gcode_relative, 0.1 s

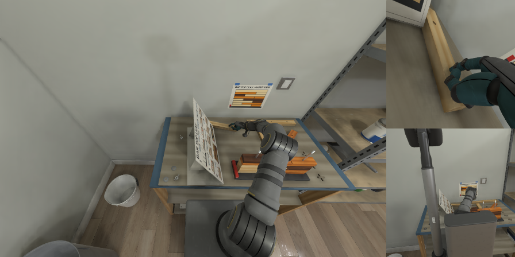R 635 -142 31, 14 8 -99, 86 49 16, 0, tips 27 66 79, 24 93 102, 5 34 54. Base. Head 0 47. Camera 19 158 713, 68 0 -73, 0 -100 0

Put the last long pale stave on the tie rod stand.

G91 G1 X-1.6 Y-2.4 Z0.5
M100 (index) -0.3 -1.0 0.2
